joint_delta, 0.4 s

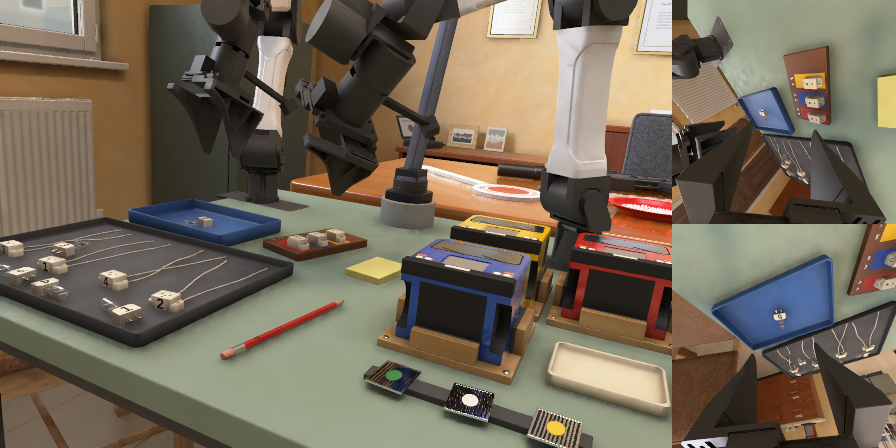R joints 26 -22 121 60 102 35, 266 -212 867, 40 -4 -92, 18 98 4, 75. L joints 40 6 106 43 57 10, 264 1 861, -8 -64 -76, 58 60 -56, 75. Camera 889 394 965, -83 -51 -24, -54 84 7

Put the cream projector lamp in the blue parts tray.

done
